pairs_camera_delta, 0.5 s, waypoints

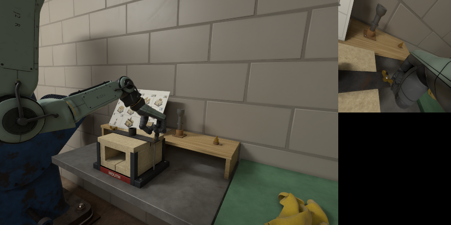R -65 112 760, 3 98 21, 91 -11 40, 0, tips 28 53 96, 22 66 151, 8 52 90, -13 48 80. Base. Camera 1222, 4 -98 -17

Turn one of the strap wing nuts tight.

position x=-23 y=-1 z=+3 rotation rx=-1.3 ry=+22.3 rz=+4.4 thumb thumb_x=+0 thumb_y=+0 thumb_z=+0 index index_x=+8 index_y=-40 index_z=-20 middle middle_x=+0 middle_y=+0 middle_z=+0 ring ring_x=+0 ring_y=+0 ring_z=+0 | base forward=+0 left=+0 turn_left=+0.0
